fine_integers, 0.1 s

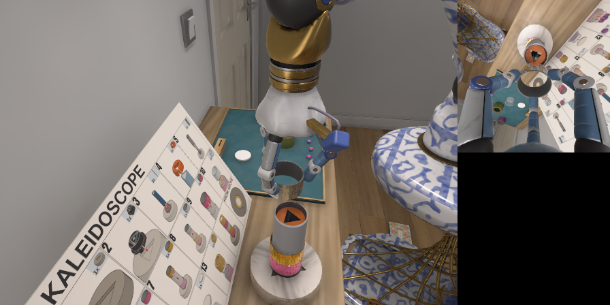R 297 486 1059, 0 0 -100, 88 48 0, 53, tips 0 -34 146, 30 17 146, -31 18 146. Base. Camera 158 806 1364, 49 -63 -61, -81 -58 -5
29722,48630,105923,16004,27022,-3,5343,0,-3357,14621,3024,1744,14616,-3097,1769,14624,0,0,0

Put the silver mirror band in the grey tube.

29146,49056,104492,16020,27070,48,3847,0,-2242,14280,1533,912,14090,-1514,943,14122,-2,9,0
